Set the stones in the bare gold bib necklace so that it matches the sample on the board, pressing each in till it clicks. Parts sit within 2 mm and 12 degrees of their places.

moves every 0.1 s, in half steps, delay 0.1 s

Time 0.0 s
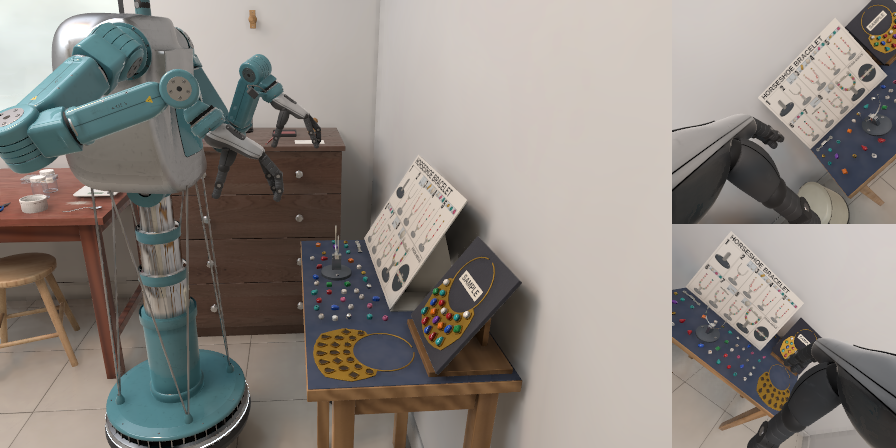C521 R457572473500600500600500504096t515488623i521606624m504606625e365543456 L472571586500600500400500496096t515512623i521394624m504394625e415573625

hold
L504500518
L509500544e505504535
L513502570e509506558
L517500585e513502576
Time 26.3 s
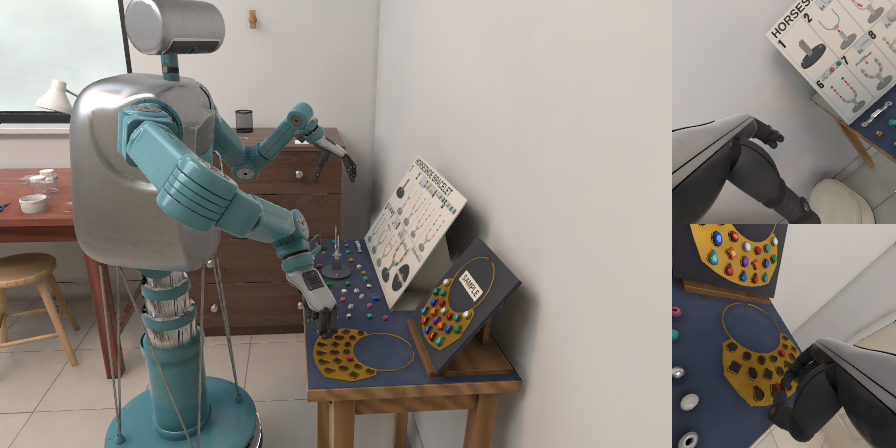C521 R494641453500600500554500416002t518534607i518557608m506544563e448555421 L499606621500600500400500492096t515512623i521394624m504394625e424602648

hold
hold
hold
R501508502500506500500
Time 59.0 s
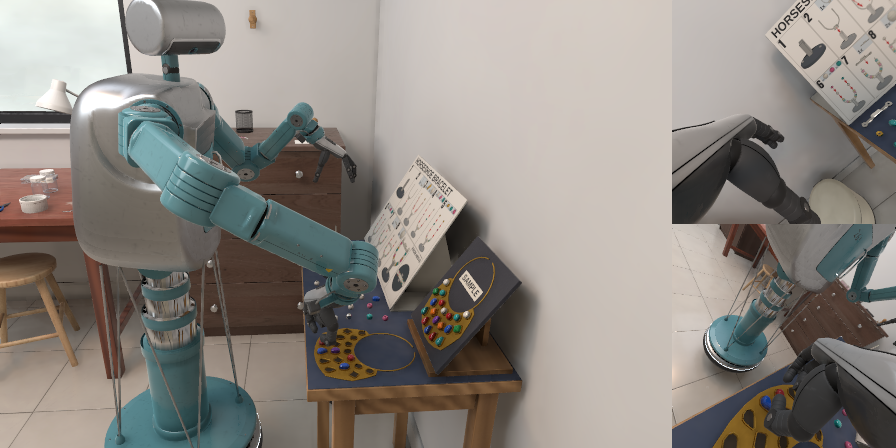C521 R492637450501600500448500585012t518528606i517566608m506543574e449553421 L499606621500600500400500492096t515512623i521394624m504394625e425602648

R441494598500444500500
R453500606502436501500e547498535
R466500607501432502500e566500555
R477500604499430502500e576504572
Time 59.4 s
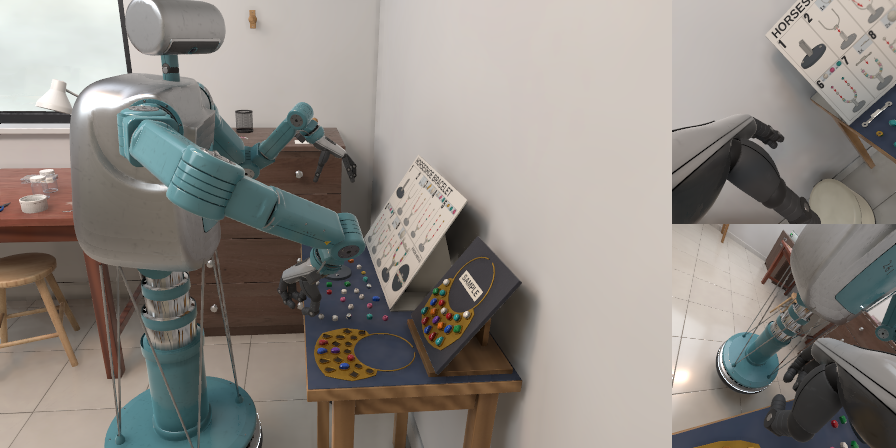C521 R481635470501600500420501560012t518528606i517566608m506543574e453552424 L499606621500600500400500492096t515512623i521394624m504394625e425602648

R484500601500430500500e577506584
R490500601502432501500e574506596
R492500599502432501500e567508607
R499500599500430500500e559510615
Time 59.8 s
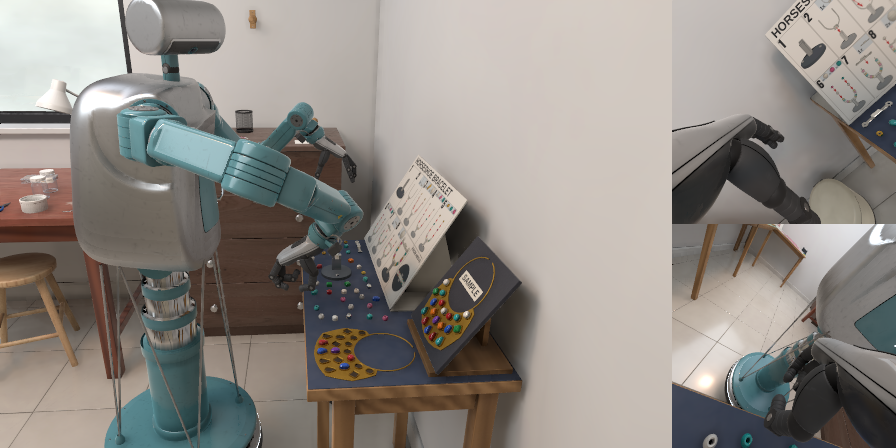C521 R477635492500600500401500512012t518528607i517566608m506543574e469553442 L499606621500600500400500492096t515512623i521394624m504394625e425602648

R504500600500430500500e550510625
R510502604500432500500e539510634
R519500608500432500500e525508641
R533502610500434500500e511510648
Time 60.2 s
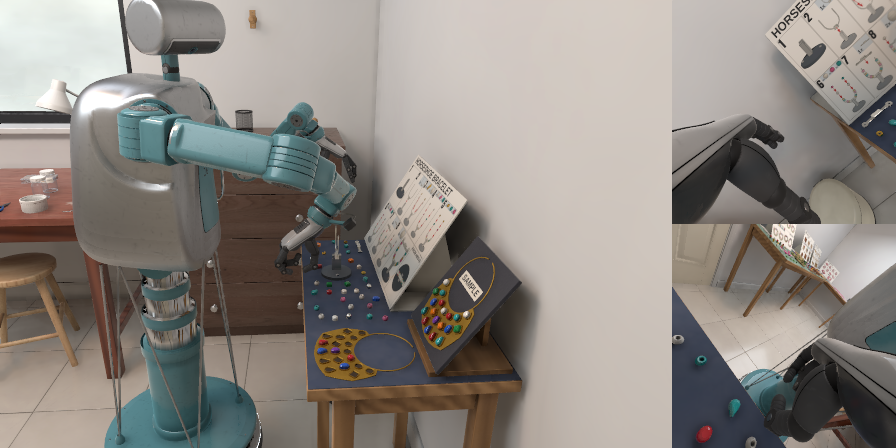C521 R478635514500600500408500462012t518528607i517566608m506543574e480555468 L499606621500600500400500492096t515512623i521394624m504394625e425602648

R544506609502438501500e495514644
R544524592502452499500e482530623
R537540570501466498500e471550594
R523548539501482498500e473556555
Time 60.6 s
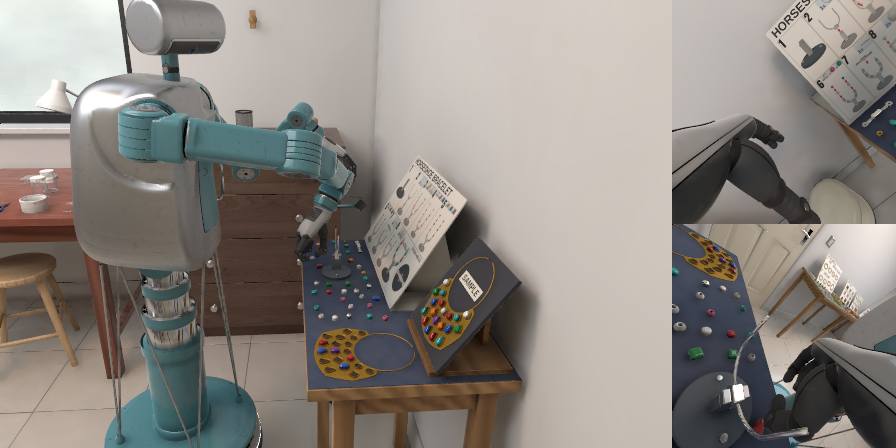C521 R487638538499600500435499424012t518528607i517566608m506543574e478562503 L499606622500600500400500492096t515512623i521394624m504394625e424601648

R509546515e481546524
R504528501e491526504
hold
hold
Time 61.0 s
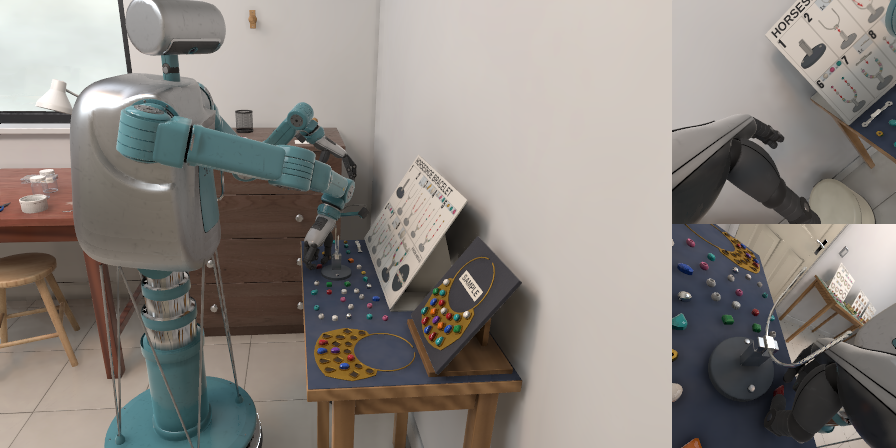C521 R489645541499600500439500421012t518528607i517566608m506543574e476568506 L499606621500600500400500492096t515512623i521394624m504394625e425602648

hold
R502502501t500503500i501497500
R502504501501498498500t500505500i501494500
Re497512497
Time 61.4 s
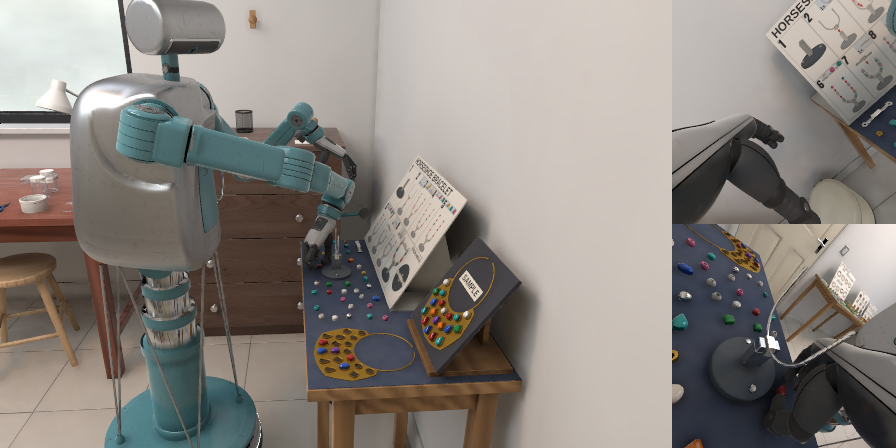C521 R490645541500600500439500421011t518528607i517566608m506543574e476568506 L499606621500600500400500492096t515512623i521394624m504394625e424602648

Ri500494500
Rt500498500i500499499
Rt500500499i500497498m500500499
Rt500503498i501496497m500500497
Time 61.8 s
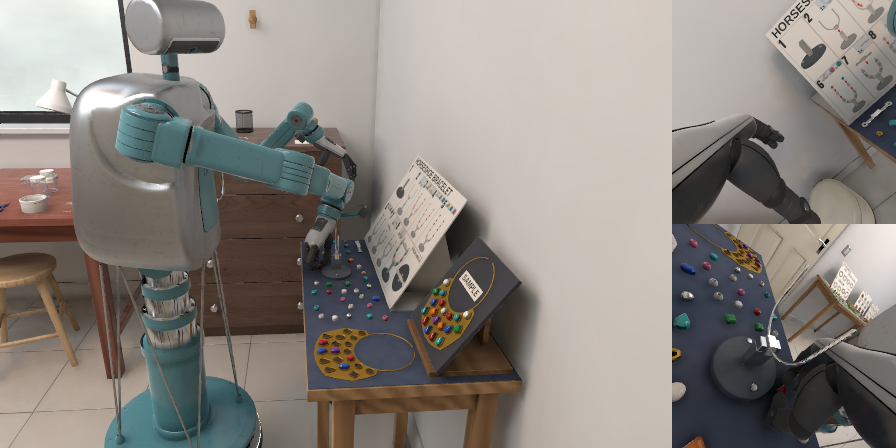C521 R490646541500600500439500420006t518531607i518561608m506543574e475570505 L499606621500600500400500492096t515512623i521394624m504394625e424601647

R498496499t500502498i500497498
R499480498t501504499i501496499m500500497
R499462489i501495498m500500497
R489452464t500503499i501496499m500500497e524466446
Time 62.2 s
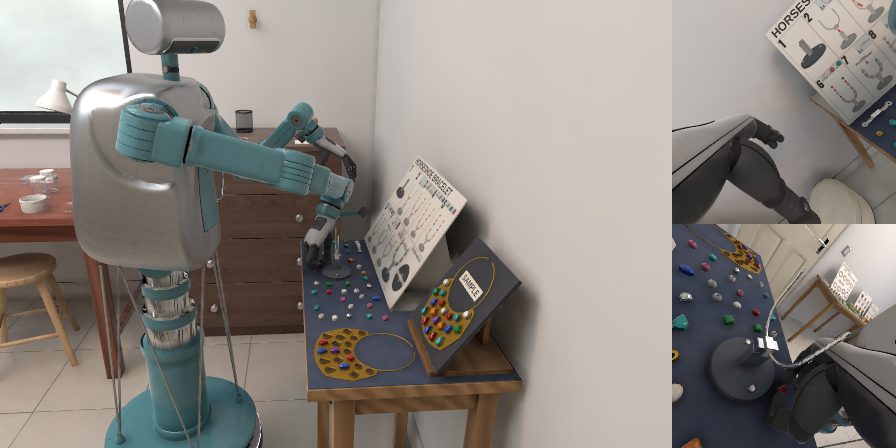C521 R489644541500600500440501420006t518531606i518561608m506543571e476569504 L499606621500600500400500492096t515512623i521394624m504394625e424601647

R481454433i500497499m500500497e528462416
R475470400e521470390
R473488381i500496498m500501498e510480376
R478498370t500504498m500501498e498484375
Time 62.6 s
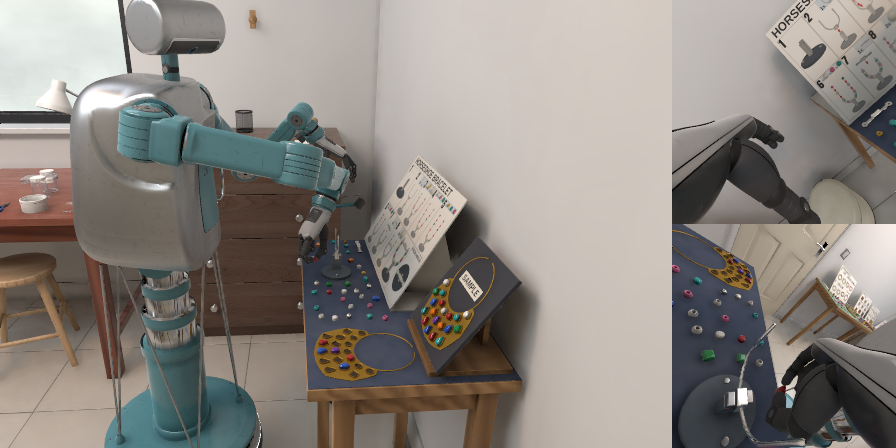C521 R486635528501600501440501420006t518531607i518561608m506543567e481562488 L499606621500600500400500492096t515512623i521394624m504394625e424602648

R487500370498506501500i501495497m500501497
R494500391498528501500t500505497i501494497
R500502415498552501500m500501498
R502502436499566502500i501495498m500501498
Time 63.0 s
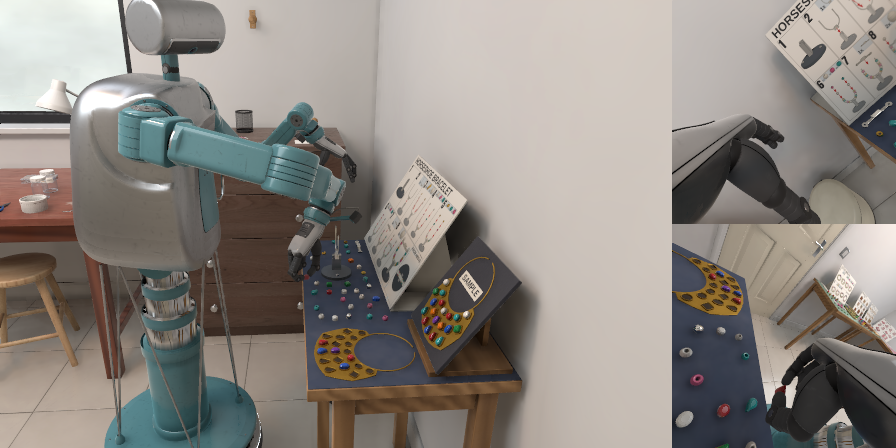C521 R483635500501600500429501429006t518531607i518560608m506545564e477559458 L499606621500600500400500492096t515512623i521394624m504394625e424602648

R503500449499572502500t500504498e473498437
R504500455499572502500t499505497m500500499e472496441
R504500460498572499500i501494497e468498442
R504500462498574499500e462506440
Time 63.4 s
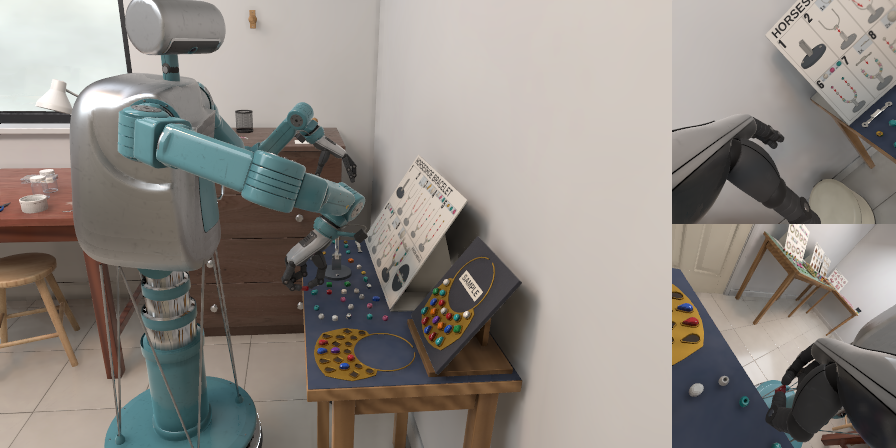C521 R483635490500600500405500468007t518532607i518561608m506545563e472559448 L499606621500600500400500492096t515512623i521394624m504394625e424602648

R503500464500574500500t500505497
R503502464500572500500
R503500466500572500500
R503500466500572500500t500503498i501495498
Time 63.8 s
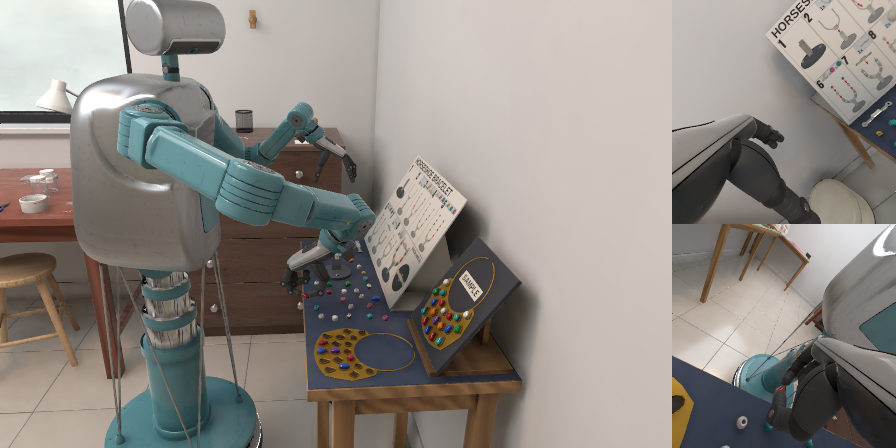C521 R484635482500600499402500522006t518532607i518561608m506545563e464560436 L499606621500600500400500492096t515512623i521394624m504394625e425602648

R505500466500572500500t500504497i501495497
R504500468500572500500t500502498i501496498m500500501e446488453
R504500468501572498500t499502498m500499502e444484454
R504500468501572498500m500499503
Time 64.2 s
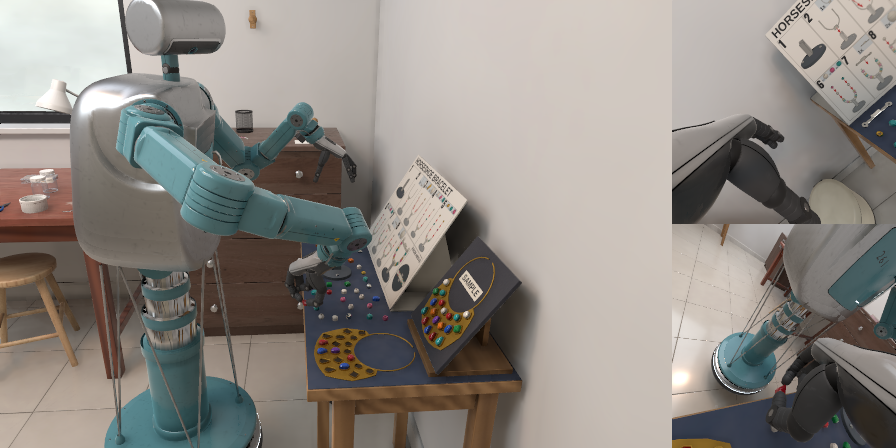C521 R485635475499600499428500569006t518532606i518561608m506545563e453559425 L499606621500600500400500492096t515512623i521394624m504394625e424602648

R504502468502572501500
R506500469502574501500
R506498469500574500500
R506500469500572500500
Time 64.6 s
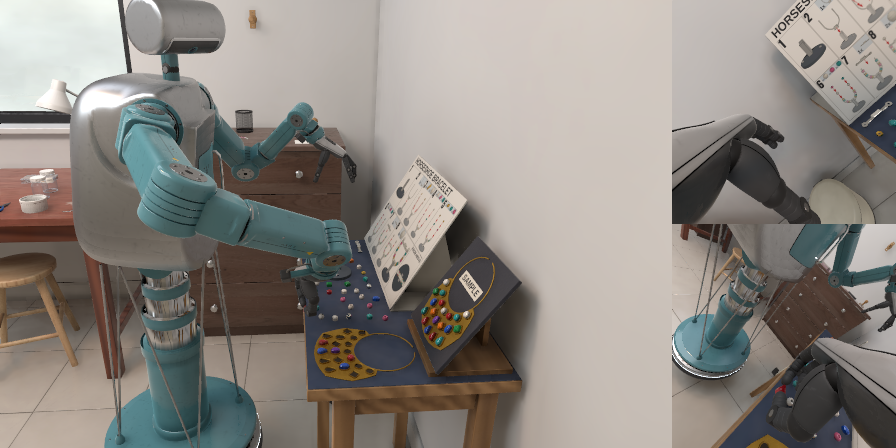C521 R486635468499600500481500598006t518532606i518561608m506544566e436556415 L499606621500600500400500492096t515512623i521394624m504394625e424601647

R507500467500572500500m500500501
R509500467501572498500
R509500467501572498500
R509500467500572500500
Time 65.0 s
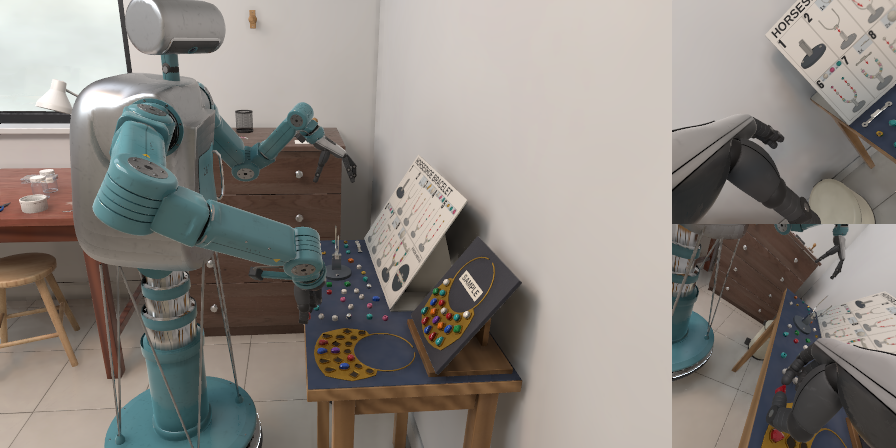C521 R487635462499600500527500596006t518532606i518561608m506544566e427553411 L499606621500600500400500492096t515512623i521394624m504394625e424601647

R511500466500572500500
R511500468500570500500t500503498m500500499
R513500468500564500500i501495497m500500498
R514500469500562500500t500504498i501494497m500500497
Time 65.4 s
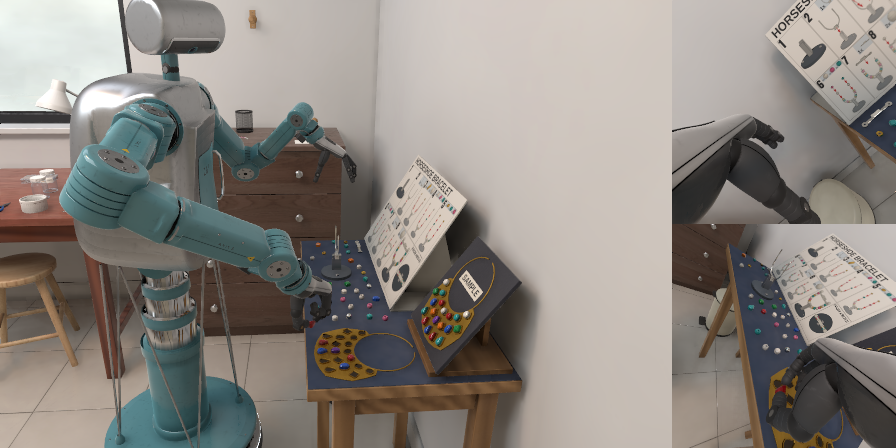C521 R489635454500600500572500570006t518532606i518561608m506544566e419550409 L499606621500600500400500492096t515512623i521394624m504394625e424601647

R517502467500562500500
R518504463500562500500t499501499i500496499m500500499
R522510454500562500500m500500501
R525518451501554498500t499502498m500500502
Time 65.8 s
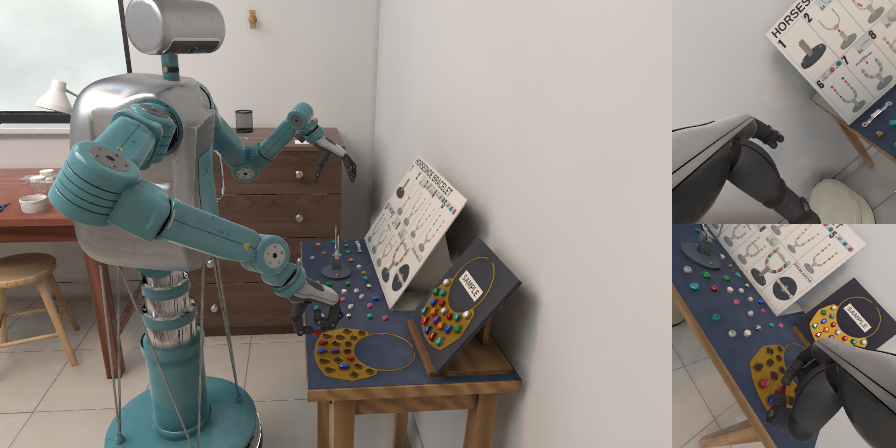C521 R492636447499600500595501532006t518532607i518561608m506544564e417549409 L499606621500600500400500492096t515512623i521394624m504394625e424601647

R520530464501532498500i501496498
R510534478
Rm500500501
R501506498
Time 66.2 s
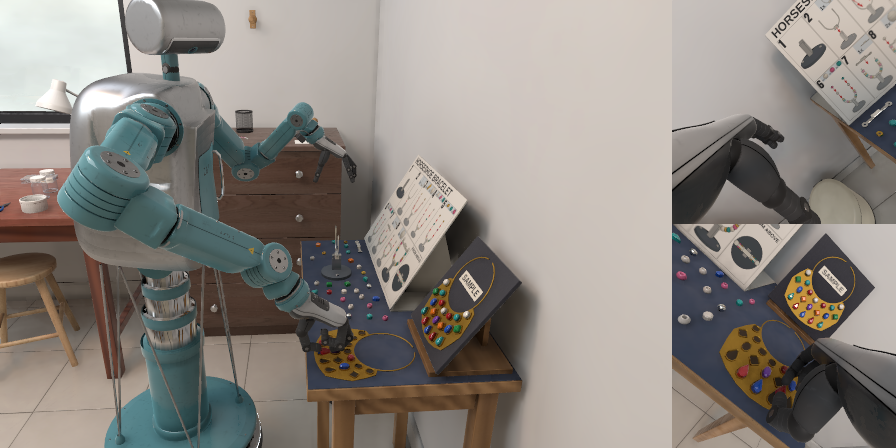C521 R496641440500600501600500507006t518532607i518561609m506544566e420551409 L499606621500600500400500492096t515512623i521394624m504394625e424601647

R500500500m500500501
hold
R500500500
R498504501498496499500
R497506503500494500500
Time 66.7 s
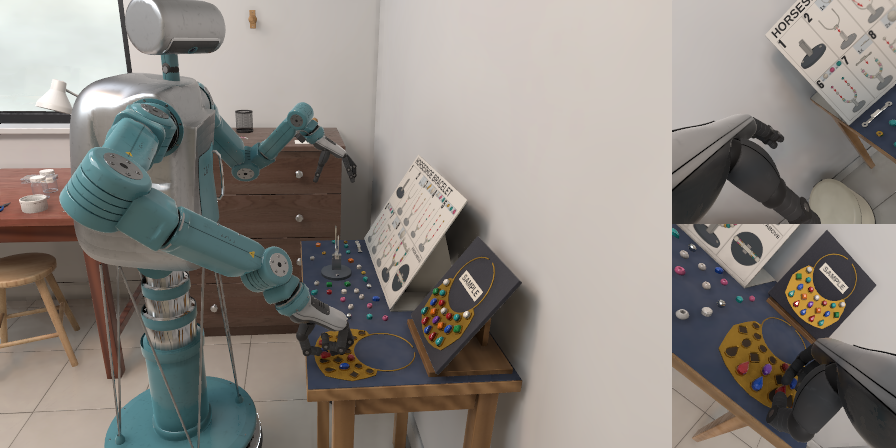C521 R496642439500600501600500507006t518532606i518561609m506544567e420551410 L499606621500600500400500492096t515512623i521394624m504394625e424601647

R497506503500494500500
R499506502
R500508500
R500508500
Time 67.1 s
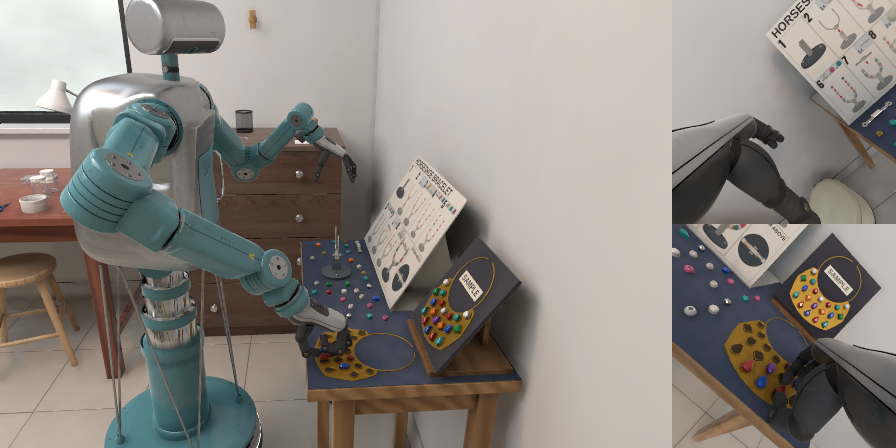C521 R496643440500600500599500510006t518532606i518561609m506544567e420552410 L499606621500600500400500492096t515512623i521394624m504394625e424601647

R500506500
R500506500
hold
Rt500502499
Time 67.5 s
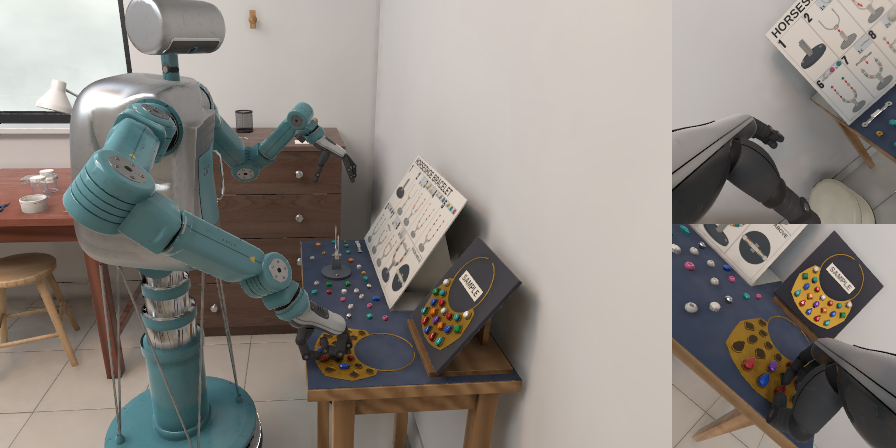C521 R496645440500600500599500511006t518532606i518561609m506544567e421552410 L499606621500600500400500492096t515512623i521394624m504394625e424601647

Rt500501499
hold
Ri500497498
R500500500t500501500i500499500
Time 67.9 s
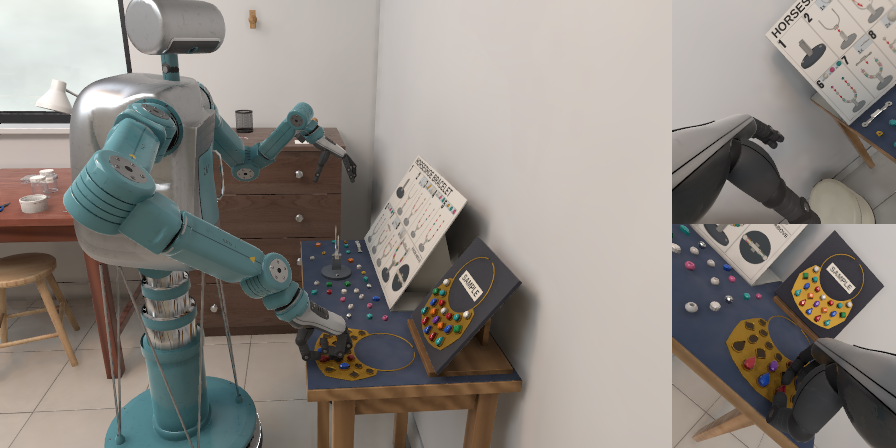C521 R496645440500600500599500511006t518532606i518561609m506544567e421552410 L499606621500600500400500492096t515512623i521394624m504394625e424601647

R500496500t500499500i500501500
R500488500t500498500i500502500
R500484500t500497500i500503500
Rt500499500i500503500m500499503
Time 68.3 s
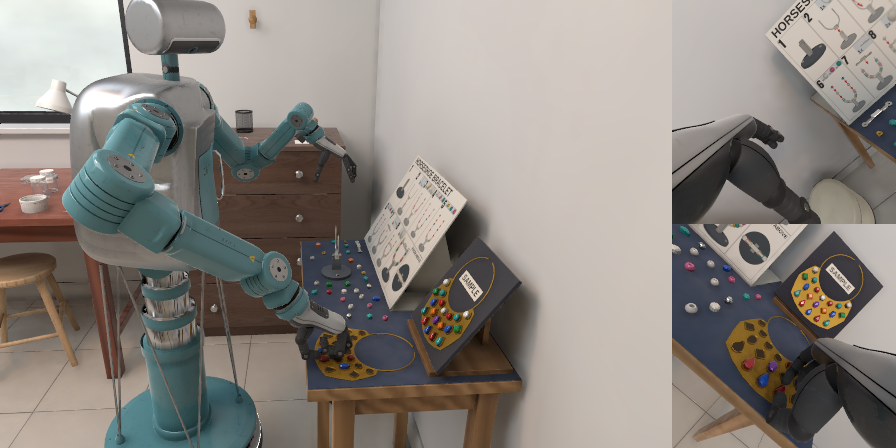C521 R496643440500600500599500510008t518531606i518562609m506544567e420551410 L499606621500600500400500492096t515512623i521394624m504394625e424601647

Ri500501499m500499505
R500500500m500500506
hold
Rt500504500i500496500m500500503
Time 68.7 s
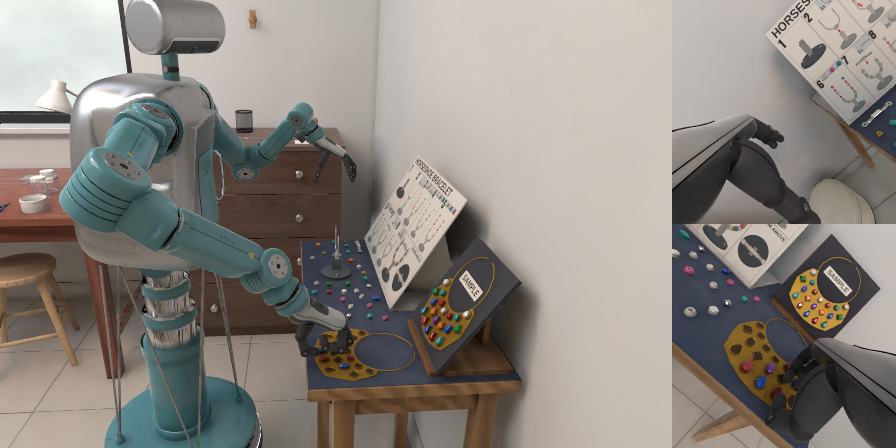C521 R496642440500600500599500510009t518530606i518564608m506543571e420551409 L499606621500600500400500492096t515512623i521394624m504394625e424601647

R501500498t500505500i500495500
R501502496
Ri501495500
Ri501495500
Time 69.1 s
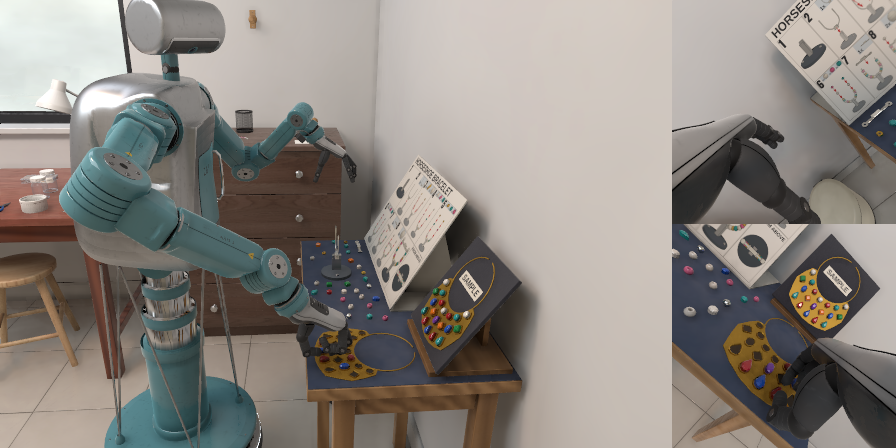C521 R496642439500600500599500510003t518534606i518560608m506543574e420551409 L499606621500600500400500492096t515512623i521394624m504394625e424601647

Rt500501500i501495500
R500502500t500502500i500495500
R500508500t500503500i500495500
R498514499t500503500
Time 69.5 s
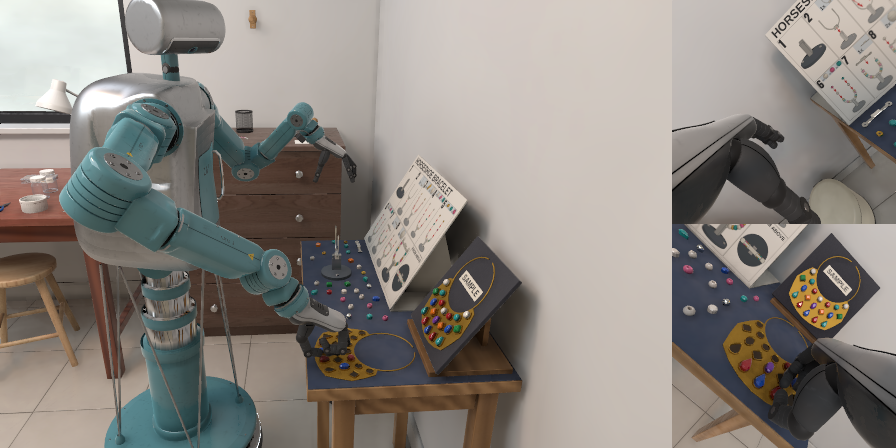C521 R496643439500600500599500510000t518536606i519554608m506543574e420551410 L499606621500600500400500492096t515512623i521394624m504394625e424601647

R498514499t500503500
R496518499499500502500t500504500
R494524498
R493526496t500503501
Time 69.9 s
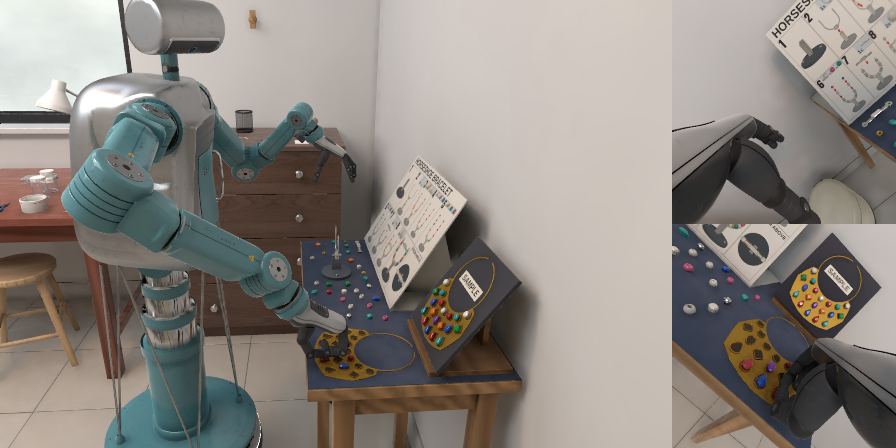C521 R496644439501600500599499511000t517539606i519551607m506543574e421552410 L499606622500600500400500492096t515512623i521394624m504394625e424601647

hold
hold
R497510497t500498501i499504501
R501496498t500492501i498511501
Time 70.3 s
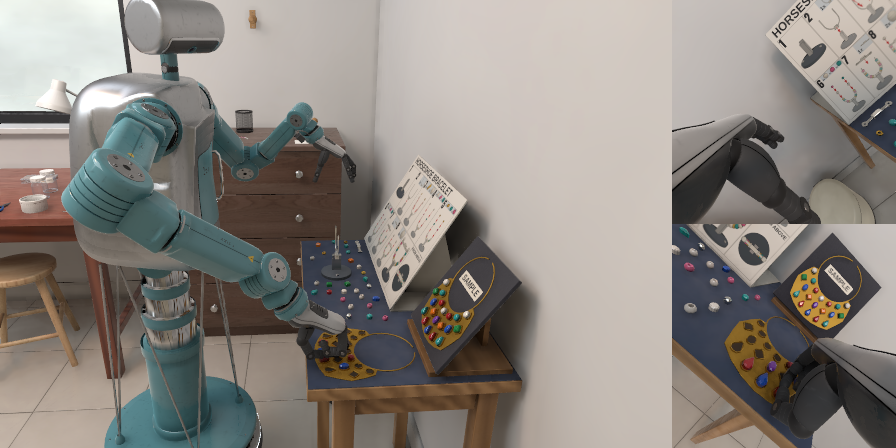C521 R496644439501600500599499511000t517539605i519552607m506543574e421552410 L499606622500600500400500492096t515512623i521394624m504394625e424601647

R501490498t500488502i498514500
R502484501
R499476510t500496500i499503500
R498468522500496500500t500501499
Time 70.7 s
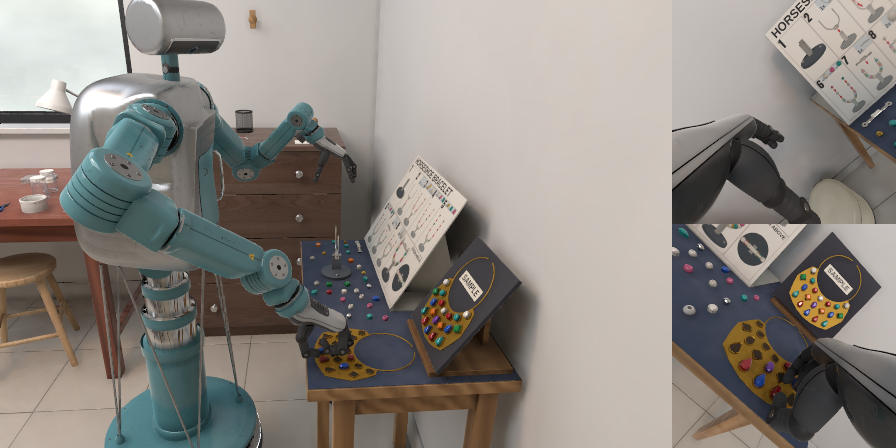C521 R496642440500600500599500510010t517529607i517565607m506543574e419551409 L499606621500600500400500492096t515512623i521394624m504394625e424601647

R495468548500476500500i500498500
R490474576500454500500i500498500
R491484591500440500500
R490490593500432500500
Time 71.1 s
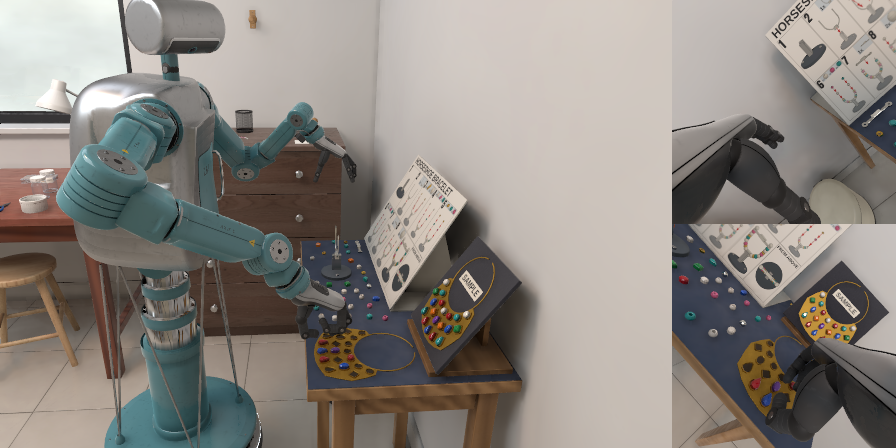C521 R495636452500600500595500533008t517531606i518564608m506543574e420551410 L499606621500600500400500492096t515512623i521394624m504394625e424601647

R490496586500428500500
R491498582500426500500
R492500578500426500500
R492500578502426501500e560516522
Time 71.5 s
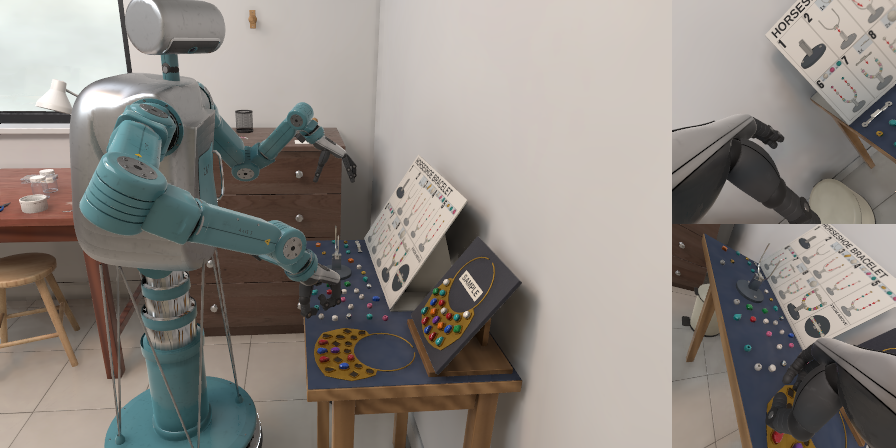C521 R493635468500600499571501571007t517531606i518563608m506543574e427553411 L499606621500600500400500492096t515512623i521394624m504394625e424601647

R492502578502426501500
R491502580500426500500
R490506584500428500500
R489512588500428500500
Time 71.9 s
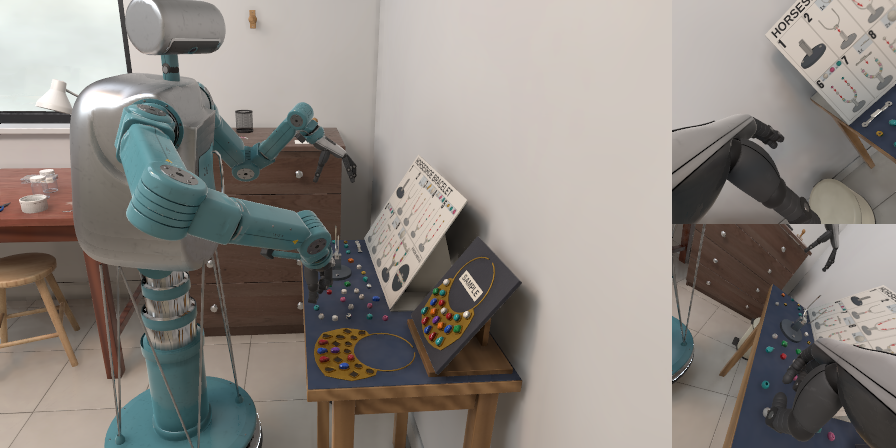C521 R491635487500600499517501599007t517531606i518563608m506543574e444559419 L499606621500600500400500492096t515512623i521394624m504394625e424602647

R489524588500434500500
R491534580500446500500
R494542552500466500500e544528551
R496542524e521520528
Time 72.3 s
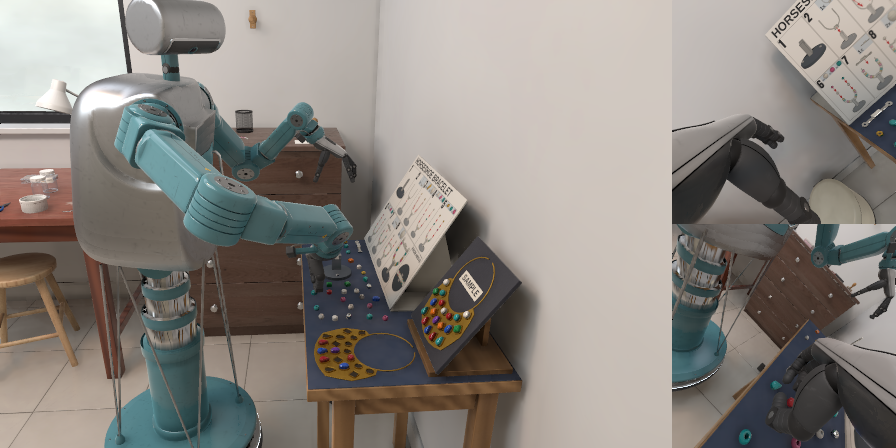C521 R489640503500600499477501597007t517531606i518563608m506543574e456565430 L499606621500600500400500492096t515512623i521394624m504394625e424602648

R498526508
hold
hold
hold
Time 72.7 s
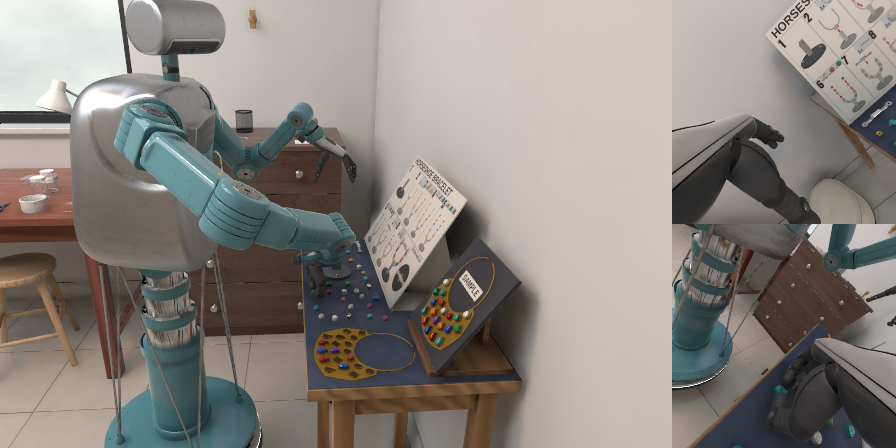C521 R489645506500600499471500596007t517531606i518563608m506543574e459568434 L499606621500600500400500492096t515512623i521394624m504394625e425602648

R501502498t500503500i500495500
R503502497502502501500
R502502499t500503500
Rt500503500i500495500
Ri500495500
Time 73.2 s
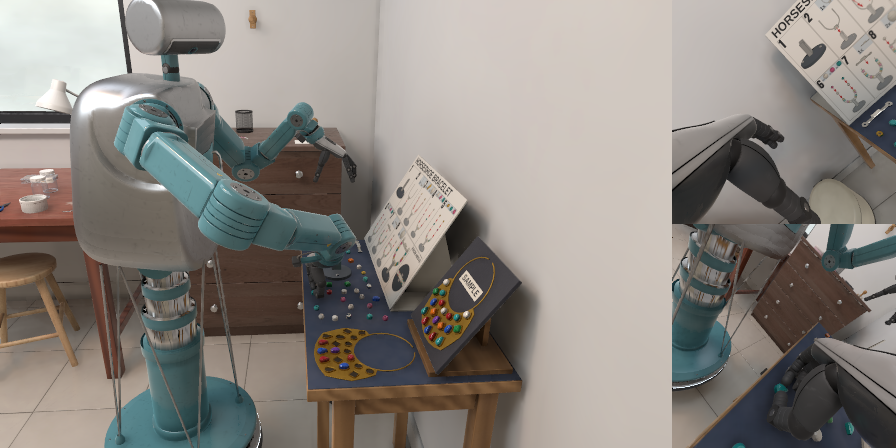C521 R489646506500600500472500596002t517534606i518559608m506543574e459569433 L499606621500600500400500492096t515512623i521394624m504394625e425602648

Rt500499500i500499500
Rt500500499i500498498
R501498498t501502498i501497497m500500497
R499484496
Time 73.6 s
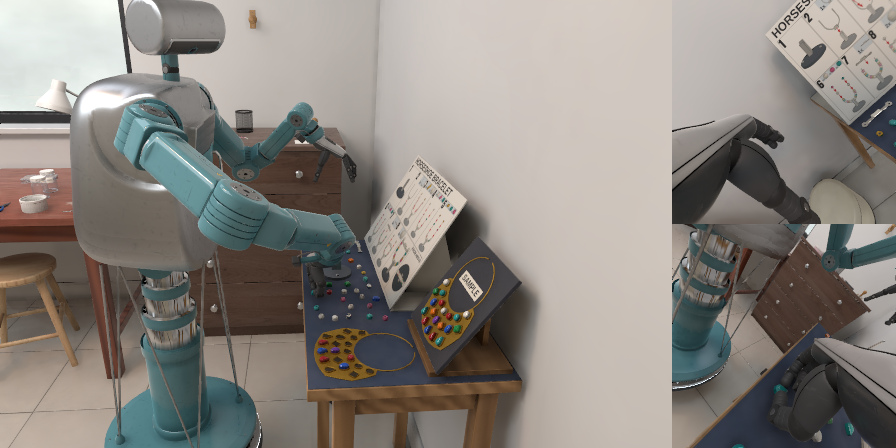C521 R489645506500600500472500596002t517533606i518557608m506543574e459569433 L499606621500600500400500492096t515512623i521394624m504394625e425602648

R501466490500502500500t501504498i501496498m500500497
R505458464500508500500t500504498m500500497
R509460434500516500500t500505498i501495498m500500497
R514470407500524500500i501494498m500500497
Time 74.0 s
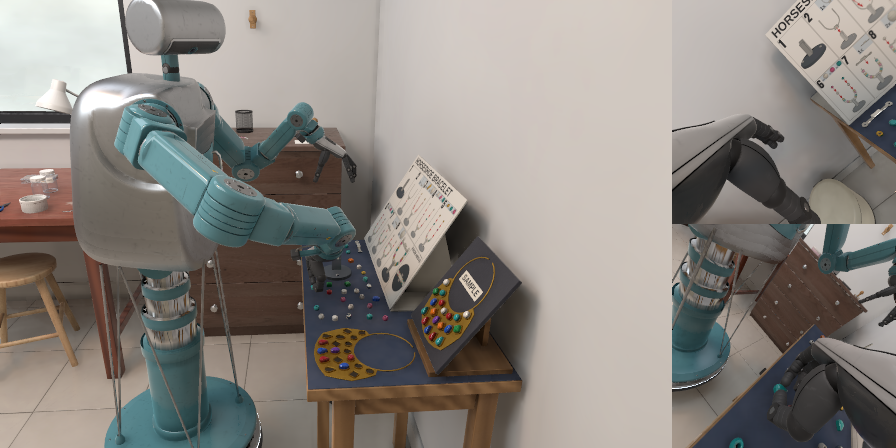C521 R490639501500600500476500597001t519534606i519557608m507543570e454564427 L499606622500600500400500492096t515512623i521394624m504394625e425602648

R515480388500532500500t500506497m500500497e436468446
R518490378500538500500e434468452
R518496377500540500500i501494497m500500497
R516500378500542500500
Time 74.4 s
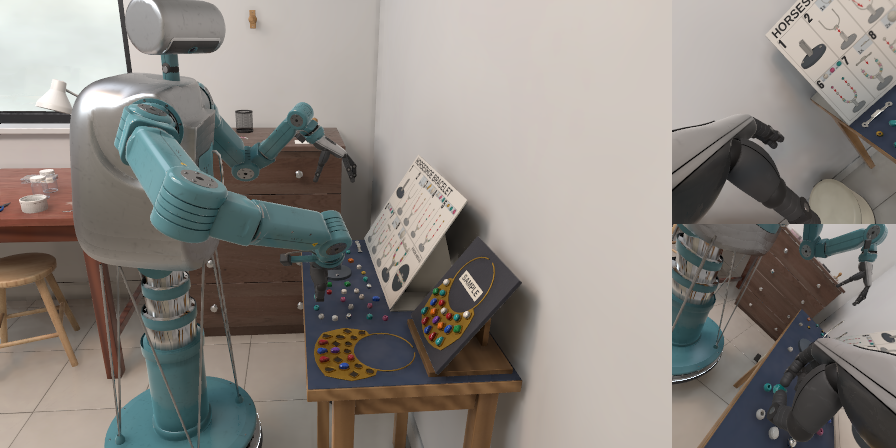C521 R493635477500600501500499600001t519534606i519557608m507543567e440558417 L499606621500600500400500492096t515512623i521394624m504394625e424601647

R516502378500542500500
R518504377498538499500m500501498
R517508380498534501500
R515514394500528500500
